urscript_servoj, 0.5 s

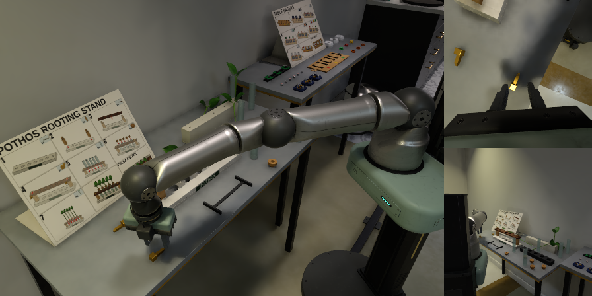R joints 10 92 88 32 -95 95 -41, 751 38 841, -8 -15 -99, -89 46 0, 38. Torso joints 539. Camera 762 638 1523, -24 -79 -57, -96 29 0
servoj([0.1796, 1.6005, 1.5388, 0.5670, -1.6658, 1.6553, -0.7089])
rq_move(167)
set_torso([0.539])

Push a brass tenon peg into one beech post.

servoj([0.1841, 1.6103, 1.5651, 0.5177, -1.6035, 1.5826, -0.4053])
